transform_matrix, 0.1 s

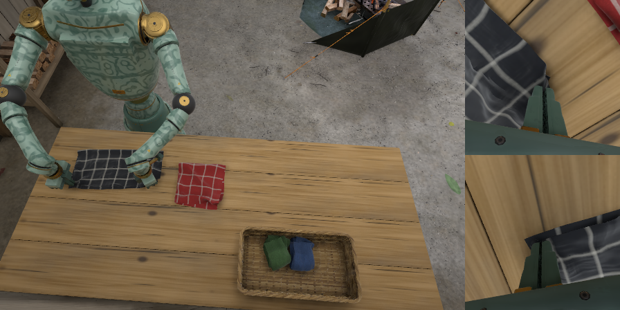R 578 -150 801, -4 -1 -100, -100 0 4, 1. L 553 208 803, -4 0 -100, 81 59 -4, 3. Base. Camera 990 580 1900, -48 -2 -88, -6 100 1
right matrix: 0.005 -0.999 -0.041 0.578 -1.000 -0.005 -0.005 -0.150 0.005 0.041 -0.999 0.801; gripper: 0.001
left matrix: -0.586 0.809 -0.043 0.553 0.810 0.587 -0.004 0.208 0.022 -0.037 -0.999 0.803; gripper: 0.003
base: 0.000 0.000 0.000

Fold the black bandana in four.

right matrix: 0.005 -1.000 -0.027 0.578 -1.000 -0.005 0.000 -0.151 -0.001 0.027 -1.000 0.799; gripper: 0.016
left matrix: -0.586 0.810 -0.030 0.554 0.810 0.586 -0.005 0.209 0.013 -0.027 -1.000 0.801; gripper: 0.017
